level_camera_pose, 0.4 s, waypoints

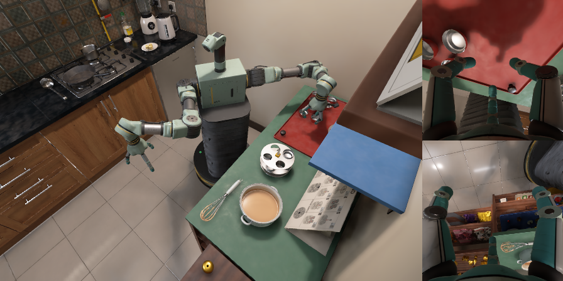R -399 886 622, 1 100 1, 98 -1 17, 142, tips 0 -82 147, 71 41 147, -71 41 147. L 550 948 925, 1 100 1, 20 1 -98, 69, tips 0 42 146, 37 -21 146, -37 -21 146. Base. Camera 1069, -5 77 63, 100 6 0
R400721405501600501598499517142t500500500i500500500m500500500 L638737481501600501520501402069t500500500i500500500m500500500 B500500500

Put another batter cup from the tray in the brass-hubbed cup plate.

R402720407500600500598500517142 L639738483500600500520500402069 B502498500
